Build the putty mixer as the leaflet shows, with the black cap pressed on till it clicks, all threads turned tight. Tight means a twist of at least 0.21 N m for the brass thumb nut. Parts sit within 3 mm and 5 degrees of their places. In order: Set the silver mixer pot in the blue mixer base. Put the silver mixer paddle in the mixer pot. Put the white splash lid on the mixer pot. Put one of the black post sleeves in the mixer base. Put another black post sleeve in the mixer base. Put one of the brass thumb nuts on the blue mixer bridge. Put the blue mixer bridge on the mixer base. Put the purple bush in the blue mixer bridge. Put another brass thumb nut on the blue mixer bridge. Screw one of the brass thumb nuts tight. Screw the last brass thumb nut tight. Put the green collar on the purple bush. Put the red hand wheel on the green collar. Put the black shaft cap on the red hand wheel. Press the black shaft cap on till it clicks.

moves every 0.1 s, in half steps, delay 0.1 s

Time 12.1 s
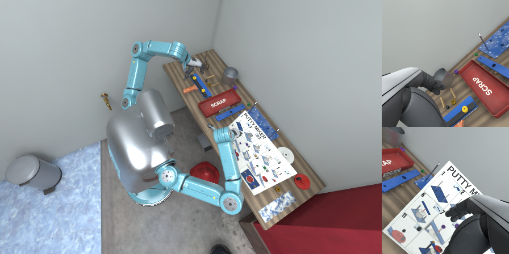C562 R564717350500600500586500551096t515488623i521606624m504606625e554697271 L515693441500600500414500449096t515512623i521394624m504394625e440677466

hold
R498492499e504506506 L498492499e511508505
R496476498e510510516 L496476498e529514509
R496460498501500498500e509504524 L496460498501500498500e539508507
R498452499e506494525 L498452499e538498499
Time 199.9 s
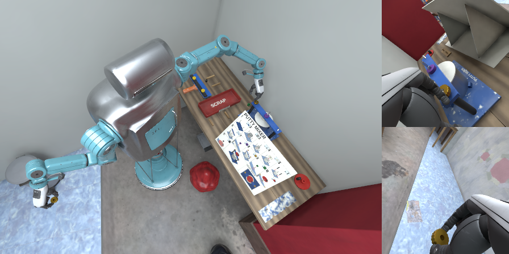C562 R343747275500600500478500403013t516527624i515565625m507545563e402728328 L623734440500600500460500592026t515484625i516430625m506456574e551660465

L522502482i498492501
L516502476i499490501
L506502472i499490501
L499500470i500490500
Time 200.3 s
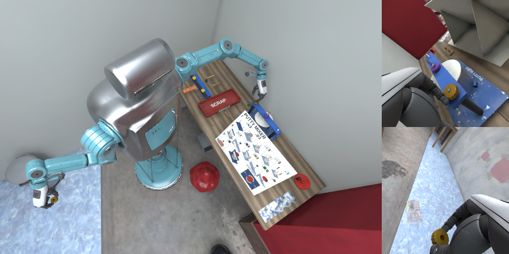C562 R343747275500600500478500403013t516527624i515565625m507545563e402728328 L627734437500600500459500591027t515484625i514428625m506456574e554661461

L494500465
L491502459500498500500
L495502472500476500500i501502500
L499502487500448500500i501504500
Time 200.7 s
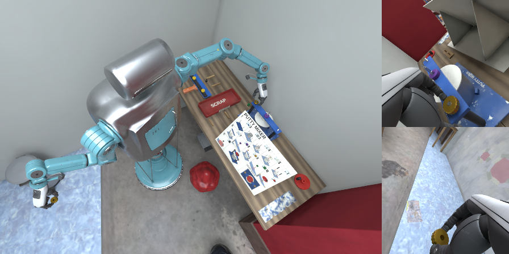C562 R342747274500600500478500403013t516527624i515565625m507545563e402728328 L626734430500600500459499591032t515484625i514418625m506456574e554660461

L499500499499432501500
L499498499497432500500
L500500500497436500500i500501500
L501500499500438500500
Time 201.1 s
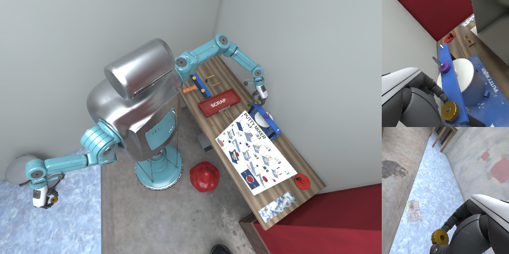C562 R342747275500600500478500403013t516527624i515565625m507545563e402728328 L626734429499600500426499567030t515484625i515421625m506456574e547659468

L500500500500438500500
L500500500500436500500
L501500501500432500500
L503500500500430500500
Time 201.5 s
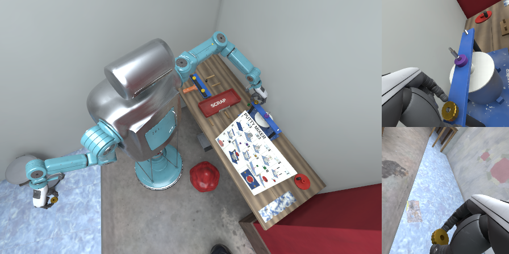C562 R342747274500600500478500403013t516527624i515565625m507545563e402728328 L625735429499600499404499529030t515484625i515422625m506456574e545658470

L503498500499418499500
L501500501500400500500
L501500501500390500500e552498447
L501500499500390500500
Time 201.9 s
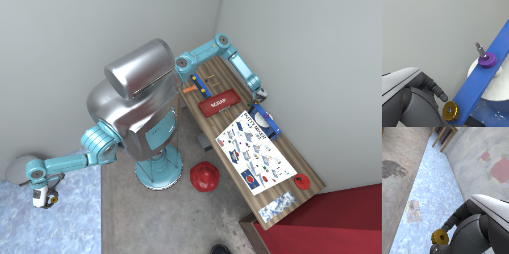C562 R342747275500600500478500403013t516527624i515565625m507545563e402728328 L626734429499600499404499471030t515484625i515422625m506456574e550659466

L503496500501424499500
L500502500501466501500
hold
L499500501500498500500
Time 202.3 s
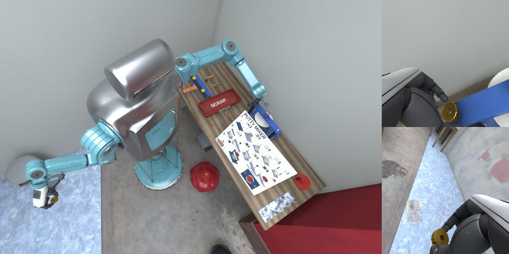C562 R343747274500600501478501403013t516527624i515565625m507545563e402728328 L626734429501600499433500426030t515484625i515422625m506456574e558659456

L499500499
hold
hold
L500502497t500496500i500504500
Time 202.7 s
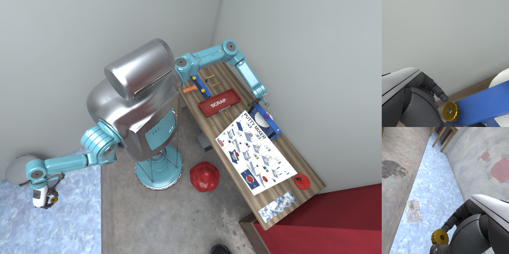C562 R342747274500600500478500403013t516527624i515565625m507545563e402728328 L626734429501600499433500425030t515484625i515422625m506456574e558659456

L500502494t500490500i500510500
Lt500488500i500512500
Lt500489500i501512500
Lt500497499i501503499
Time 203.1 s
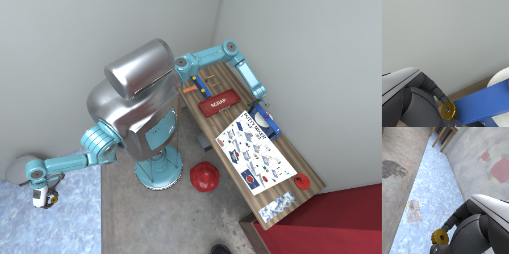C562 R343747274500600500478500403013t516527624i515565625m507545563e402728328 L626735428501600499433500425016t515475625i515431625m506456574e558659455

Lt501491497i502510497m500500498
L499500499t502481493i503520493m500500497
Lt503475491i504526490m500500497
Lt502477491m500500497
L499498499500504500500t502476491i504528489m500500497
